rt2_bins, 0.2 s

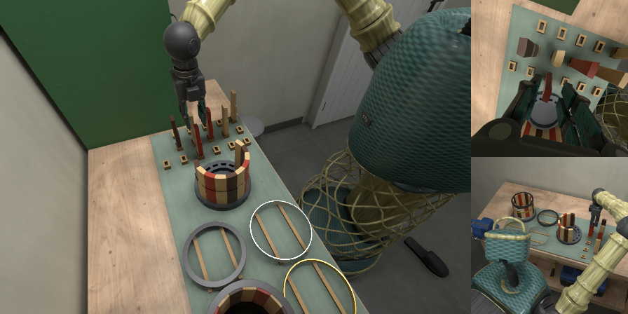R 769 -11 186, 0 0 -100, -95 -32 0, 37. Base. Camera 691 562 653, -6 -65 -76, -100 8 1

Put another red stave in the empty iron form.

0 128 128 121 129 128 127 171 128 128 128
